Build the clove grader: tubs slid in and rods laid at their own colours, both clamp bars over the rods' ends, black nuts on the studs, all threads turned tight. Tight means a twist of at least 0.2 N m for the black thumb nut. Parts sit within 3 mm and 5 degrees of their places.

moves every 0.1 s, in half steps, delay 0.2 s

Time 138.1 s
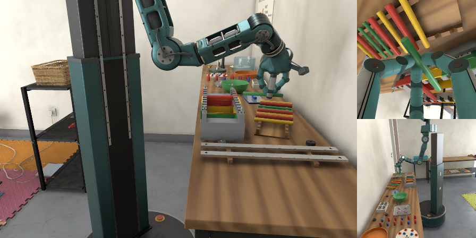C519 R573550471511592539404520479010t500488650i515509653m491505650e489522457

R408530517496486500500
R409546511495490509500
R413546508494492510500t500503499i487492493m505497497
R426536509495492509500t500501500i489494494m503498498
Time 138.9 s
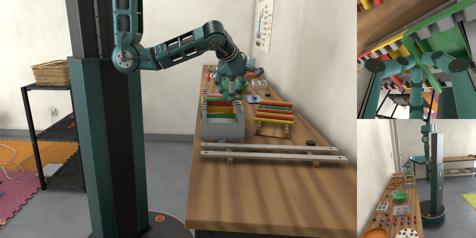C519 R542560475504594534409517463009t500489650i515509653m491505650e461524462

hold
hold
R500512500500498500500
R501524498
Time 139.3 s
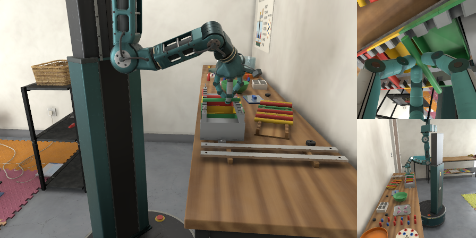C519 R541560475504594534409517463009t500489650i515509653m491505650e460524463

R501528498
R500524500
R500514500
hold
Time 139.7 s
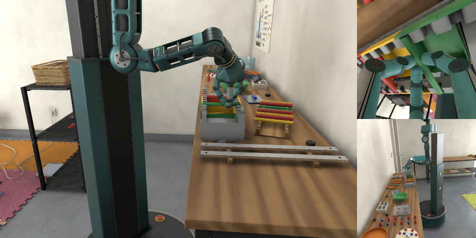C519 R542565475504594534409517462009t500489650i515509653m491505649e460524463

hold
Rt500501499i490494495m502499499
R501498498t500496501i495497497m498501501
Rt500492502i501501499m493504502
R500496500t500490503i503502500m491505503
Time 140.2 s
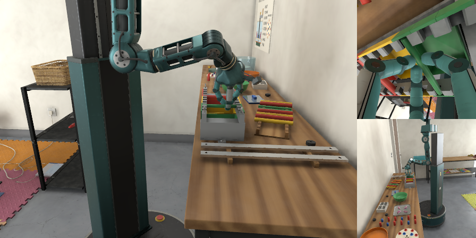C519 R542566475504594534409517462009t500489650i515509653m491505649e460524463

R498496499t500492502m491505502
R498496499500498500500t500496501m495503502
R503484499t500499500m498501500
R512470500497494501500
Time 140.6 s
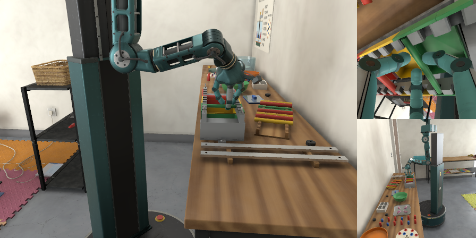C519 R541565475504594534409517462025t500479653i517510652m482510652e460524463

R538472498491480500500m501500500
R564484497485466498500
R584498497483456497500
R590512496481452496500
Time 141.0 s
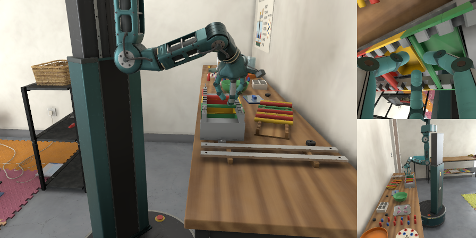C519 R547560475501595530414516452026t500479653i518510653m481511652e472524460

R590520496481452494500
R587524496480454491500
R584524497483454490500
R577524498485458489500
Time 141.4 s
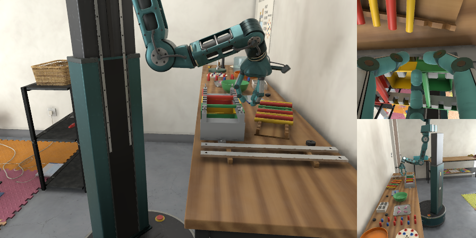C519 R566563473496599515436509424025t500479653i518510653m482511653e495520458

R561520498490466490500
R542514499493476492500
R522506498496488495500
hold
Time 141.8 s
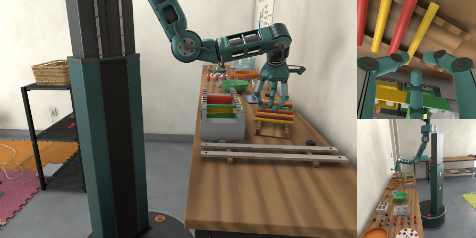C519 R582568473500600504463504407025t500479653i518510653m482511653e509514458

hold
hold
hold
R499518497506500497500t500498500i502501500m498501500
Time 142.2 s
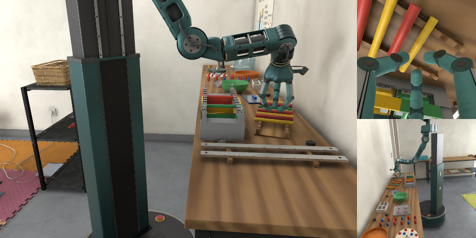C519 R582568473501600503464503407025t500479653i518510653m482511653e510514458

R498534495512500495500
R497542494513502493500
R500542496512502495500
R499538497
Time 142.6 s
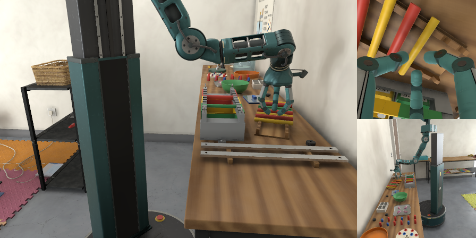C519 R582573472503600509464509407029t500477653i519511653m480511653e508514457

R500530500
R500518500
hold
hold
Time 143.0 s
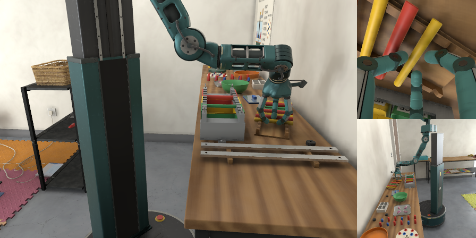C519 R582581472504599513464514408029t500477653i520511653m480512653e509514456

hold
R500500500t500505500i495497500m505497500
hold
Rt500503500i495497500m505497500
Rt500502499i498499499m502499499
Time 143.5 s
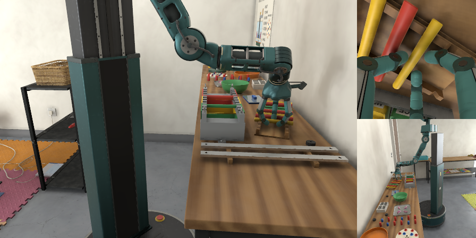C519 R582581472505599513463514408025t500478653i518510653m482511653e509514456

Rt500506498i495497497m505497497
Rt500510496i490494494m510494494
Rt500512494i488493493m512493493
hold
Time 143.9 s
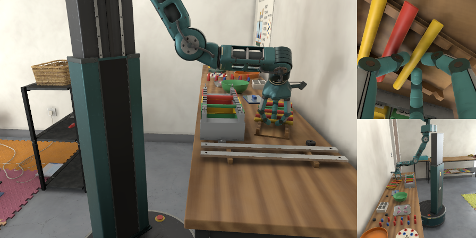C519 R582581472505599513463514408015t500480653i512507650m488507650e509514456

R500490500t500512494i491495495m509495495
R497470501500498500500
R482448511501496498500
R458432525501492498500
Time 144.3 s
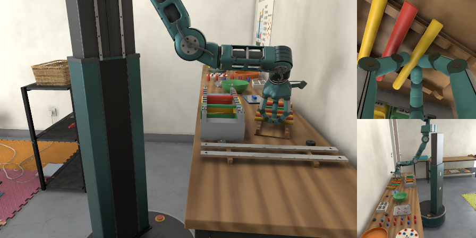C519 R582577472505599513464514408012t500480652i510506649m490506649e508514456

R434428539502488501500
R417430550502486501500
R404448556503484499500
R395476560504482500500
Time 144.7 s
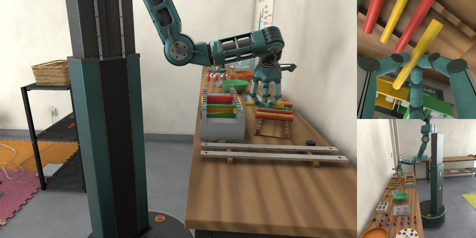C519 R570563479505599514471515405011t500480652i509505649m491505649e497519459

R394494562503482502500
R399500558502482501500
R415502549502484501500
R439506535503488502500
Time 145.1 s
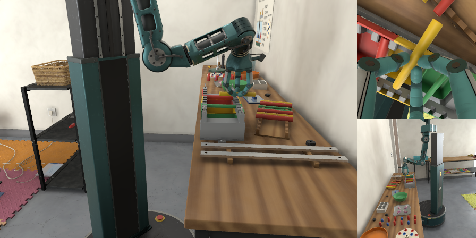C519 R545560493503599516485516402011t500480652i509505649m491505649e479524462

R465506521
R486504508502498501500
hold
hold
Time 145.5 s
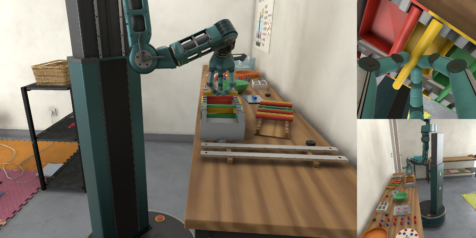C519 R538561497502598517489517402011t500480652i509505649m491505649e472524461

R500500500
R500506500
R501518498
R501526498
